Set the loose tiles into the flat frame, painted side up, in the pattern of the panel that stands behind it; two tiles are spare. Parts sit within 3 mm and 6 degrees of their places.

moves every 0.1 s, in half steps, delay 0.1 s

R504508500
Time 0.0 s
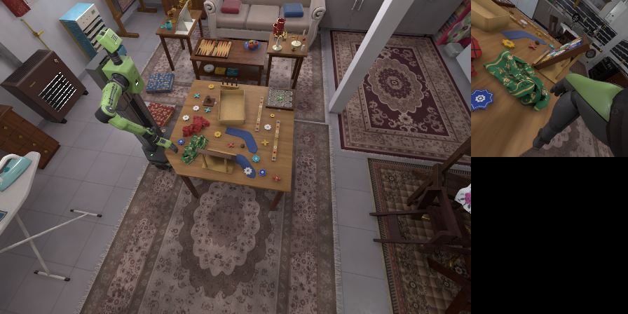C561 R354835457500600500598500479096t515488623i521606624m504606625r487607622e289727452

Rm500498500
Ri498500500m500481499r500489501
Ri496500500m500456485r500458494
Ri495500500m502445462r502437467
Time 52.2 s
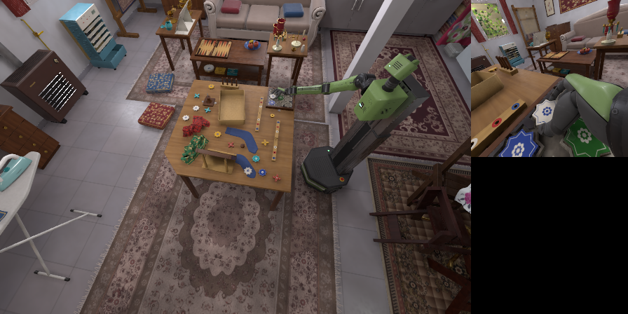C561 R580861627430569485479499598037t514510624i515579625m507545563r489543556e685807586

R498486500500502500500t500495500i500509500m500499505r500498504
R502464500500510500500t501497500m500498507r500499505
R506438498498516500500t501499500i500502500m500499509r501499505
R512418499498522500500r501499506
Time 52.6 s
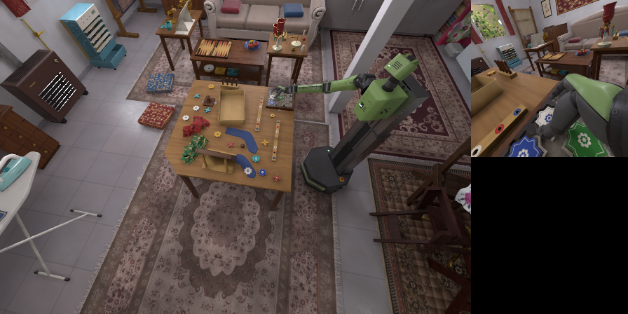C561 R581852627429569490486500599044t515506624i515587625m507543570r490542560e688805590

R514410501498526500500m500501504
R516406501500530502500r500499504
R516402501500532504500
R516398503502532506500
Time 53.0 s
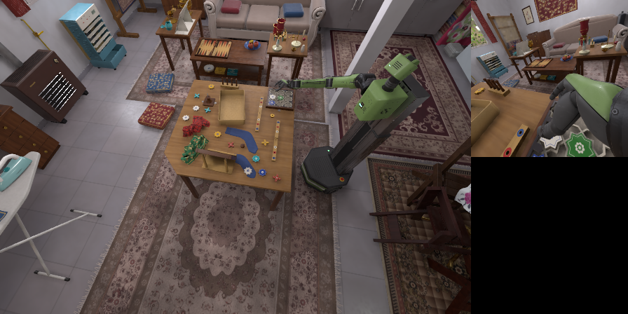C561 R585831629427568505507500600043t515507624i515586625m507544574r490540566e692798598

R514400503502530506500m500500501
R512412503502526506500
R508428503502522504500
R504460502500514502500
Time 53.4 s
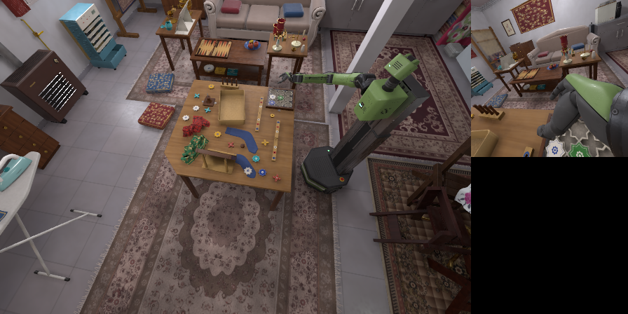C561 R588811630426565520526500596043t515507624i515586625m507544574r490540566e689792601

hold
hold
R496504500
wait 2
R494504498
hold
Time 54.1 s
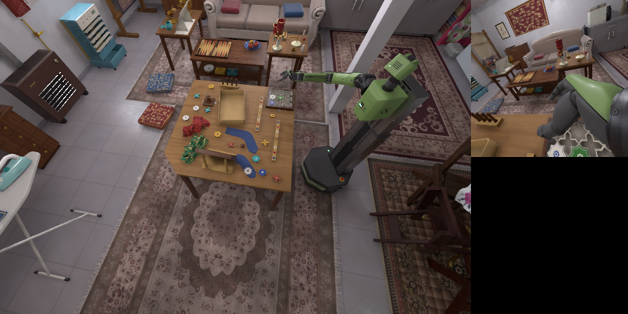C561 R588809630427565522529500596043t515507624i515586625m507544574r490540566e689792601

R494504500
hold
R496504498
hold
B503500502
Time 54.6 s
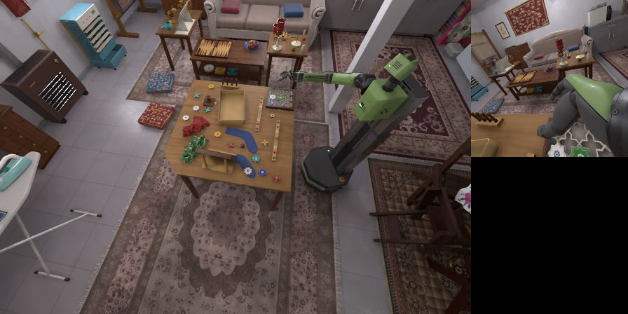C561 R588809630427565522529500596043t515507624i515586625m507544574r490540566e689792601

B510500508
B520500516
B531501525
R490506497 B541501533
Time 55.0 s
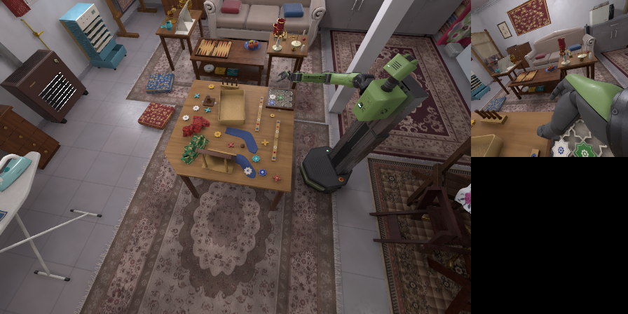C561 R582809627426564520527500596043t515507624i515586625m507544574r490540566e682792600

B549502539
R494504496 B555502544
B561503548
B566503551
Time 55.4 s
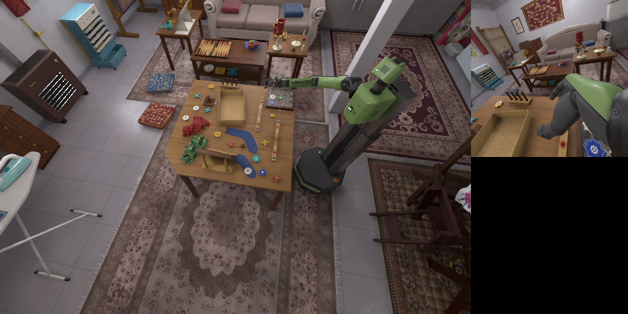C561 R543809600424565510514500599043t515507624i515586625m507544574r490540566e641792583

B568504553
B568504553
B566503550
B563503546
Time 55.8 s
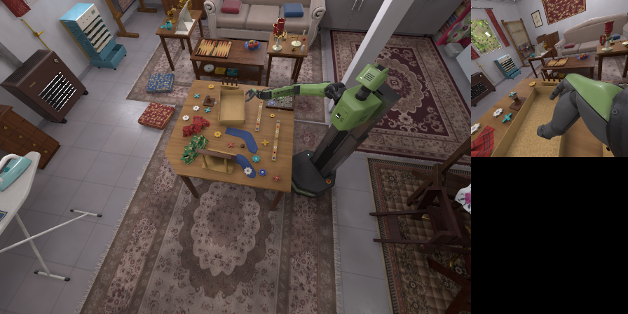C561 R500809559424565498498500600043t515507624i515586625m507544574r490540566e600792560

B558503544
B551502540
B543502532
B534501526
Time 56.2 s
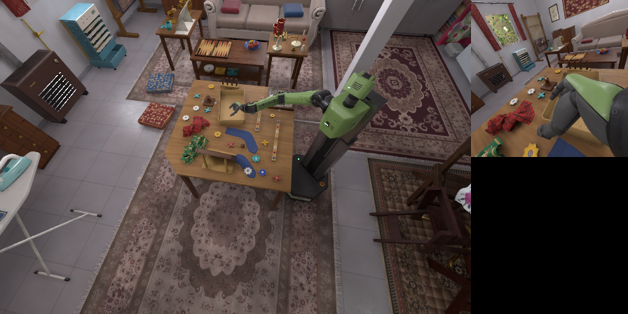C561 R470809522425565488485500599043t515507624i515586625m507544574r490540566e571792537

B524501518
R504502502 B513501509
hold
hold
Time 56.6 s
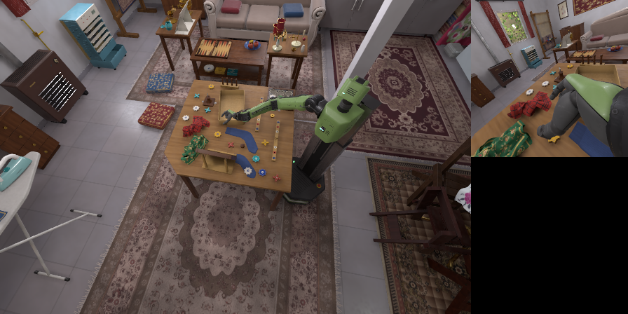C561 R461809508425565485480500598043t515507624i515586625m507544574r490540566e564792530

hold
hold
hold
R498506496 B500500500
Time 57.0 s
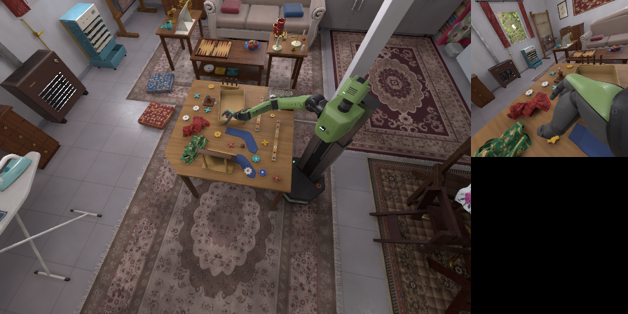C561 R461809509425565485480500598043t515507624i515586625m507544574r490540566e564792530

R500512498e498508498
R500524500e498522498
R498538498e496534498
R498548496e498542498
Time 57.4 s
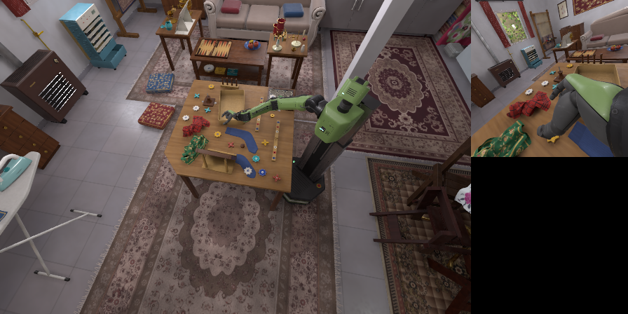C561 R462811509425565485480500598043t515507624i515586625m507544574r490540566e564794530

R498556496e500546498
R498556498e498546498
R498552498e498546498
R498548496e498544498
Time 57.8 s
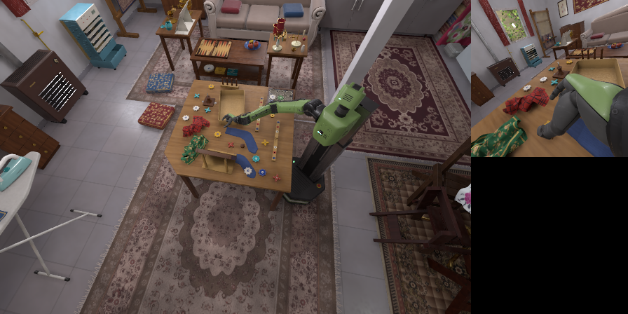C561 R462822509425565484480501598043t515507624i515586625m507544574r490540566e564804530

R498550496e498544498
R498548496e498544498
R500550498e498544498
R500548496e498544498
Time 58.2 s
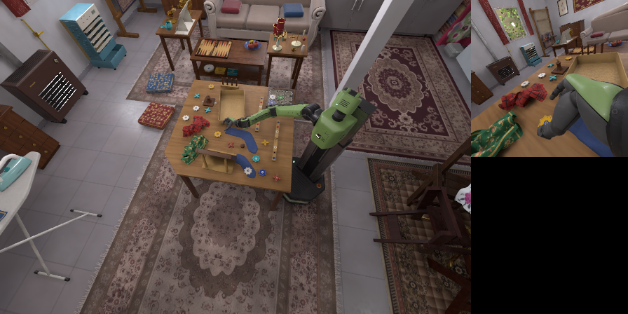C561 R461832509425565484480501598043t515507624i515586625m507544574r490540566e564814530

R498548496e498544498
R498548496e496544498
R498550498e498544498
R498550498e498544498
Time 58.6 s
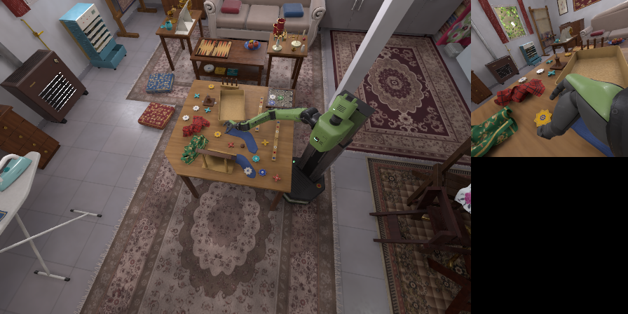C561 R462842509425565484480501598043t515507624i515586625m507544574r490540566e564824530

R498546498e496544498
R498540496e496542498
R498530496e494532498
R500518496e496518498
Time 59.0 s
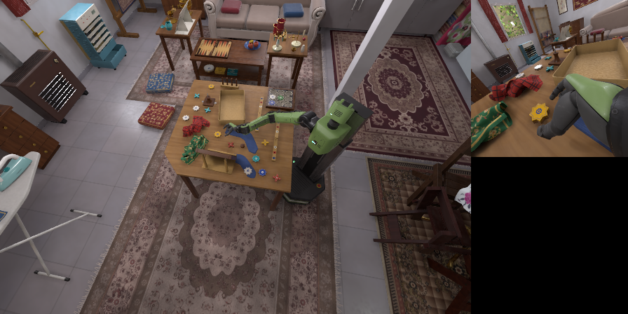C561 R461852509425565485480500598043t515507624i515586625m507544574r490540566e564835530

R500506498
hold
hold
hold
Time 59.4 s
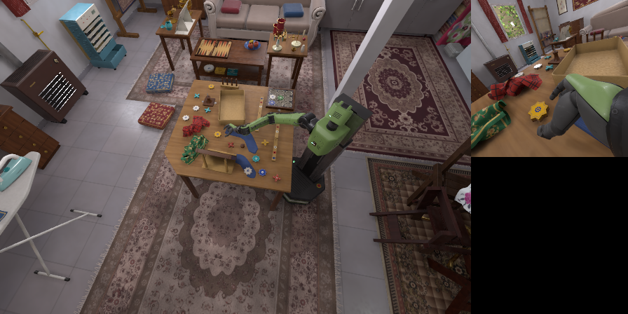C561 R461853509425565485481500598043t515507624i515586625m507544574r490540566e564836530

R489508509500502498500t500496500i500505500
R478512522502504494500t500489500i500511500
R470512530503506492500
R467512534503506490500
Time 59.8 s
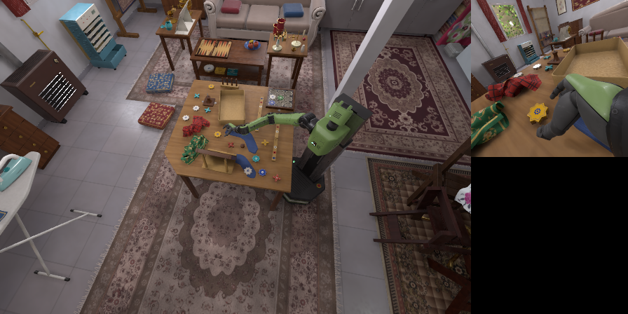C561 R459854512427567487482500598054t515500625i514594626m507544574r490540566e562836528

R472516526501504492500
R481518517498502494500
R489512507500502496500
hold
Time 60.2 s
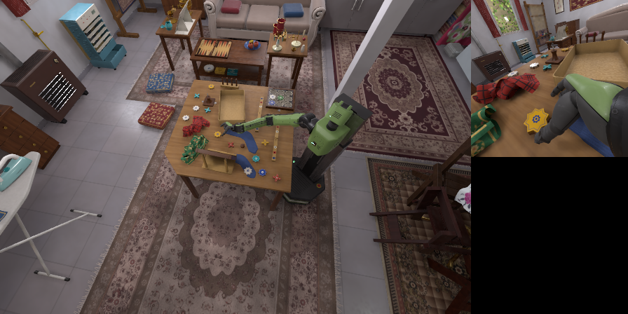C561 R453857518430571490485500599060t515496624i515597625m507544574r490540566e559836524

hold
hold
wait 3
R500502500
hold
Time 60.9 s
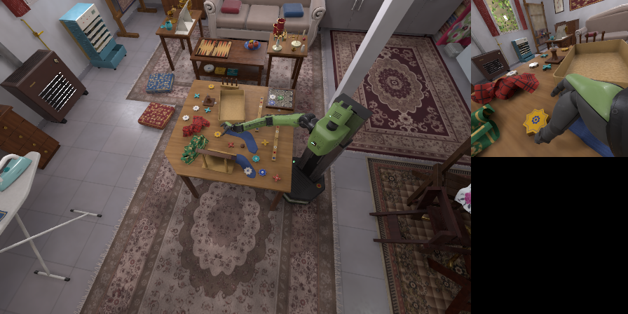C561 R453857518430571490486500599060t515496624i515597625m507544574r490540566e559836524

hold
hold
R479512492500492500500t500505500i500495500
R461524487500482500500
R455534485500480500500t500505500i500496500
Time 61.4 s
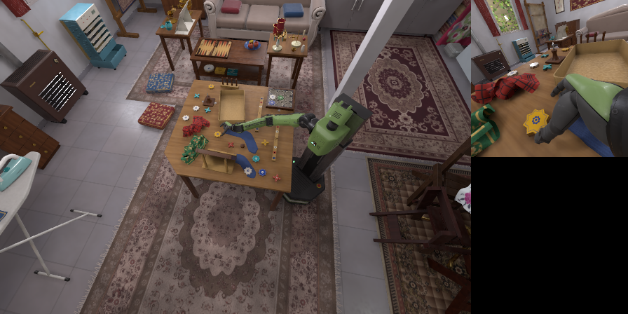C561 R451858517431571487481500598056t515498624i515594626m507544574r490540566e558836522

R461540487500482500500t500505500i500496500
R475536492500486502500t500505500i500496500
R488530495500492502500t500505500i500496500
R496518498500496500500t500505500i500496500
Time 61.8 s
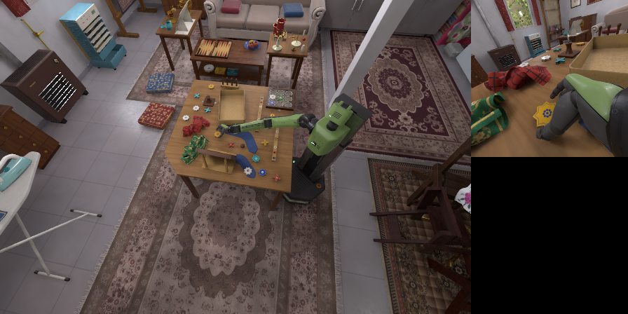C561 R444865515433571479470500596048t515504624i515590625m507544574r490540566e556837518

R498512498t500505500i500496500
Rt500504500i500495500
Rt500504500i500495500
Rt500504500i500495500
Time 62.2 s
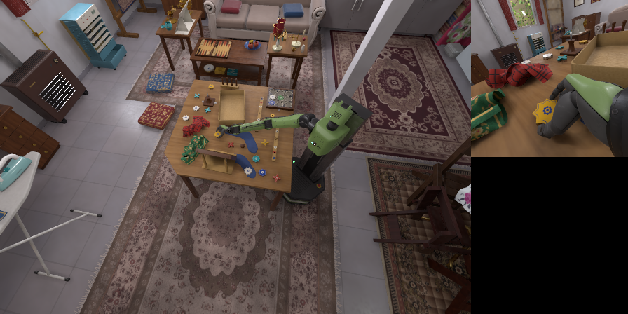C561 R444867515433571478469500595039t515510624i515584625m507544574r490540566e557838517

Rt500504500i500495500
Rt500503500i500495500
Rt500502500i501497500
Rt501509499i501491499m500500498r500500498
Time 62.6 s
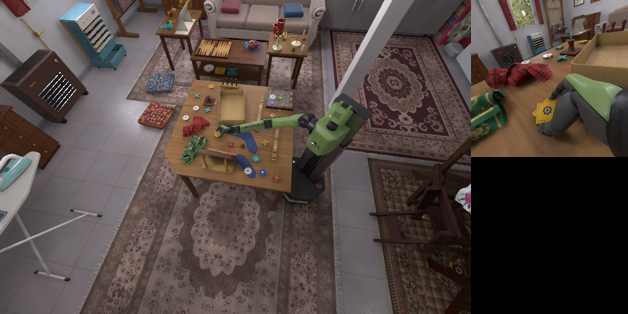C561 R444867515433571478469500595035t515512624i515580626m507544574r490540566e557838517

Rt501516498i502485498m500500497r500500497
Rt501517498i501483498m500500497
Rt501518498i501481497m500500497r500500497
R500500498m500500497r500500497
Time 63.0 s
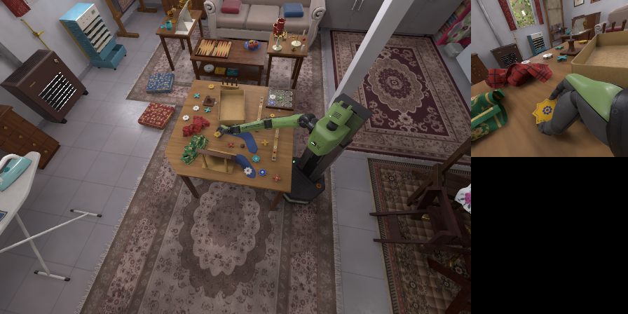C561 R444867515433571478469500595032t515514624i515579625m507544572r490540563e557838517

R500492498i502482497m500500497
R498480498502502502500m500500497r500500497
R500458498502506502500
R506440498500510504500m500500497r500501497
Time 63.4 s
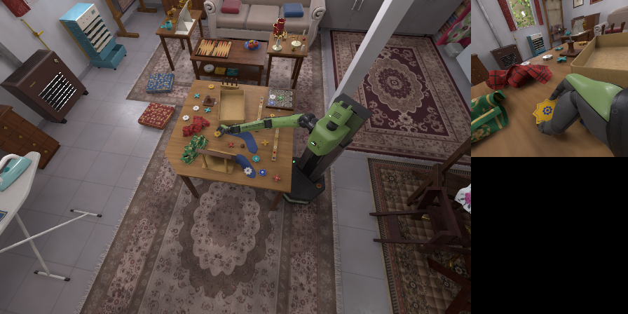C561 R444864515433571479470499595032t515514624i515579625m507544568r490540559e556836518

R512424499500514506500
R518414501498516506500t502518497m500500497r500501498
R522408504497518508500
R524412504497516508500
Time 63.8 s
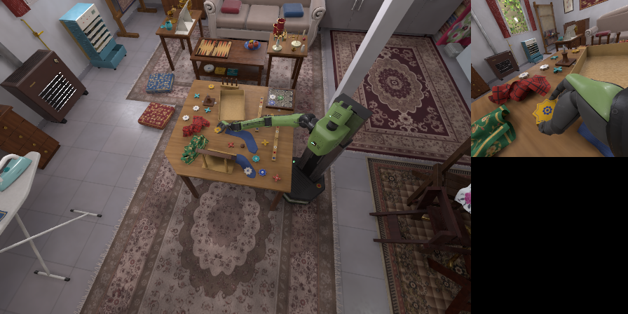C561 R447846516428568486480499598032t515514624i515579625m507544564r490541557e555832522

R520422506498514506500m500501498r500502499
R514440503498510504500
R508468501
R502490500500502500500
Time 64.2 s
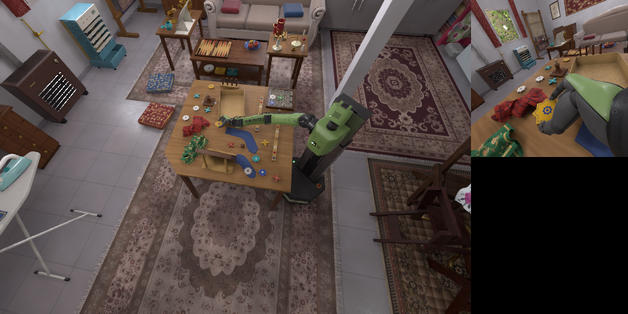C561 R451832517424565492489500599032t515514624i515579625m507545563r490543556e554828523

hold
R500502500
hold
hold
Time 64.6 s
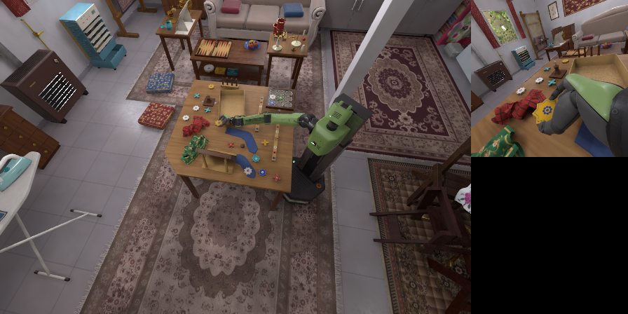C561 R451830517424565492490500600033t515514624i515579625m507545562r490543556e553828523

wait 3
B499500497
B496500489
B491500477
R504500502 B486500464
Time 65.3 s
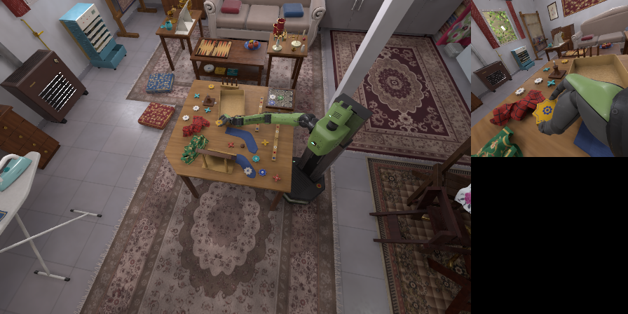C561 R452831520424565493491500600033t515514624i515579625m507545562r490543556e554828525

R504498504500500502500 B482501453
B479501444
R500500502 B476501437
R500502500500500500500 B473502432
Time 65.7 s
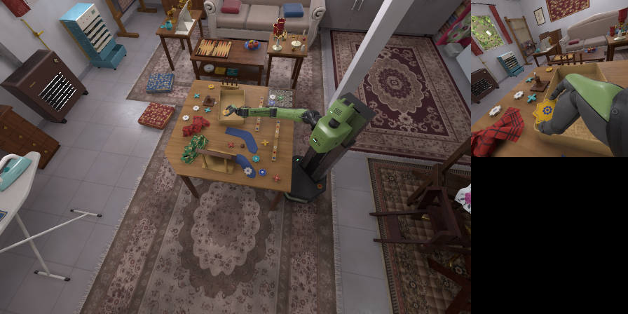C561 R468830551424564504505500600033t515514624i515579625m507545562r490543556e570827543

R502500500 B471502425
B470502423
B471502423
B471502423
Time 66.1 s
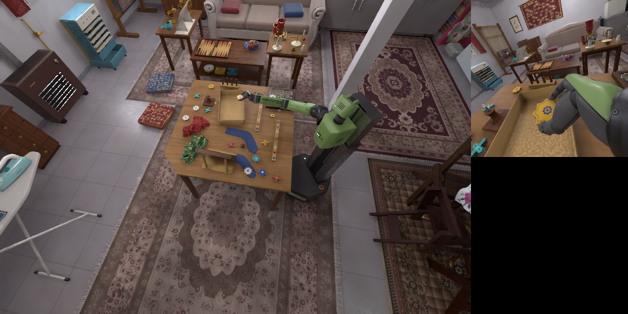C561 R508830603427564523529500596033t515514624i515579625m507545562r490543556e609827571

B472502427
B473502432
B476502438
B479501446
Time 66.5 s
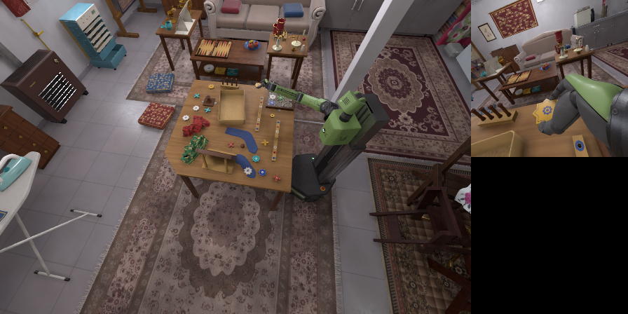C561 R552830638433564538549500587033t515514624i515579625m507545562r490543556e643827585

R498502498 B483501457
R496502496 B488501468
B492501479
B496501491
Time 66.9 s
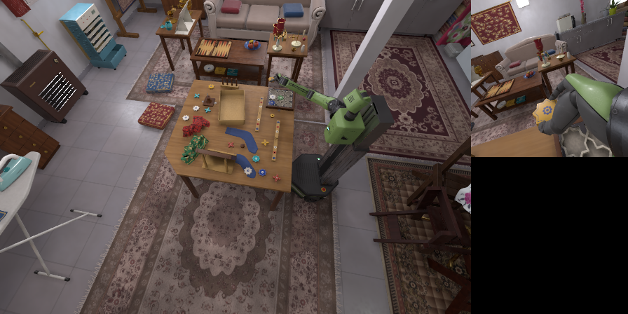C561 R579830653438564545559500581033t515514624i515579625m507545562r490543556e661828589

R496502498
hold
hold
hold
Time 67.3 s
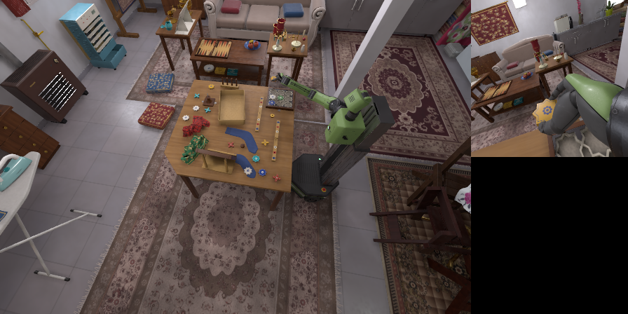C561 R581830653439565545560500580033t515514624i515579625m507545562r490543556e661828589

R503524492500500498500 B500500500
R503550482498498496500
R504576472498496494500
R506588468496494494500
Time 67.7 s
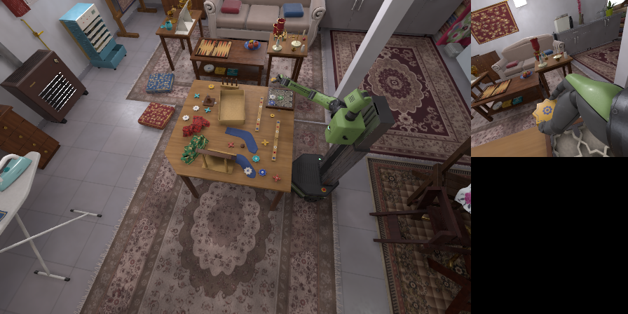C561 R581837651439566544559500581033t515514624i515579625m507545562r490543556e664831588

R506588472494494494500
R503574482494494494500
R501554490496496496500
R496536496496498498500
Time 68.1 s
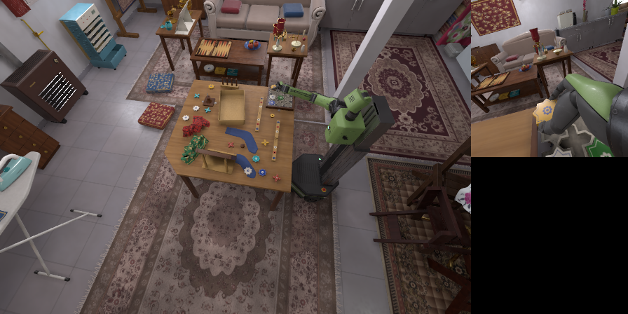C561 R583854646441570540555500583033t515514624i515579625m507545562r490543556e668836586

R496520498
hold
hold
hold
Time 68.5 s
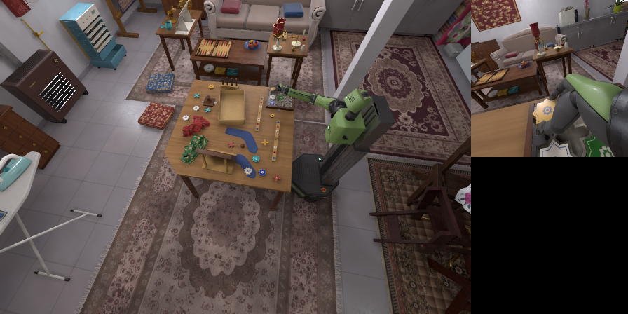C561 R583857646441571538555501584033t515514624i515579625m507545562r490543556e668837585

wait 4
R496512498500498500500
R496522498
R498524498498498500500
R498516500
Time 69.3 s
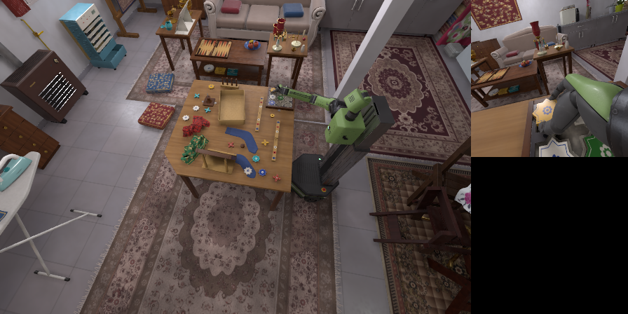C561 R583861645440571537554501584033t515514624i515579625m507545562r490543556e668838585

R498510500
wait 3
R498502500t501509499i501491499
Rt499500500i499500500
Rt500499500i500502500
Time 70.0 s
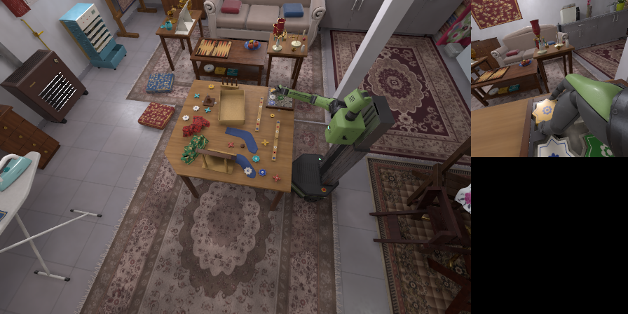C561 R583861645440571537554501584033t516514624i515579625m507545562r490543556e668838584

R498500500t500498500i500503500
R498494500t500497500i500504500
R500486496502502500500t500495500i500507500m500499503r500499502
R502476476504498500500m500498507r500499505
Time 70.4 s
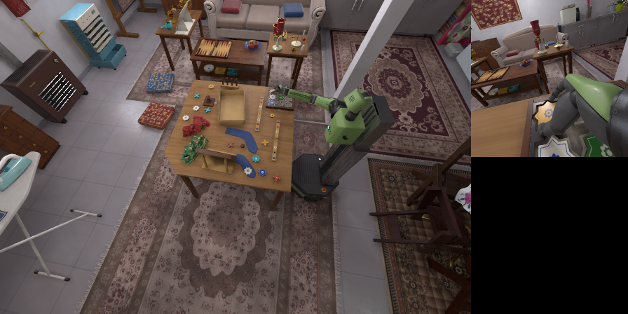C561 R583859645441571537554501584040t515510624i515584626m507545563r490543556e668838585

R506470452508494503500m500499509r500499505
R511472431508492503500t500499500i501500500m500499507r500499505
R514480417508490505500i500499500m500501505r500499505
R515486411506488504500r500499504
